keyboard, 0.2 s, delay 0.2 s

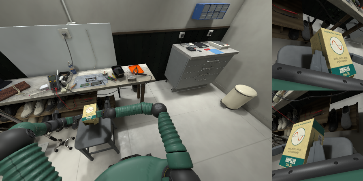R -333 711 434, -65 63 42, 73 39 56, 0. L -464 711 398, 35 63 69, 92 -39 -11, 0. Base. Head -14 45. Camera 1315, 0 71 70, 100 0 0

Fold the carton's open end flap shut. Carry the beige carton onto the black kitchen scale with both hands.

R> d34 r29 s12 e6 L> d33 r29 w1 e6
